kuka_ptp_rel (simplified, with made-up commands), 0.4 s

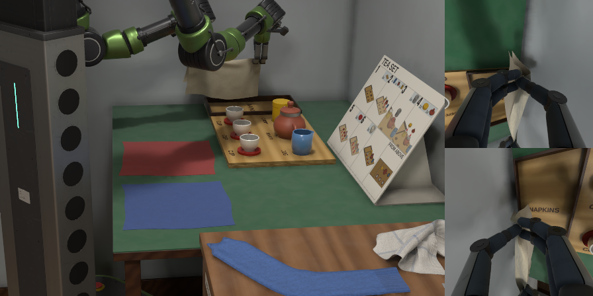R joints -6 24 80 44 -58 131, 709 -52 172, 25 29 -92, -62 -69 -38, 0, tips 0 -5 141, 12 6 144, -12 6 144. L joints -34 12 99 -61 -93 -112, 554 86 172, 25 29 -93, 62 69 38, 0, tips 0 4 141, 12 -6 144, -12 -6 144. Torso joints 648. Base. Camera -1157 -1455 763, 72 59 -36, 64 -77 2

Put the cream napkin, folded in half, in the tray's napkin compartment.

R: PTP_REL {A1 2.88, A2 7.65, A3 -14.97, A4 7.00, A5 3.43, A6 -10.06}
L: PTP_REL {A1 0.37, A2 7.59, A3 -13.31, A4 -1.36, A5 3.46, A6 4.90}
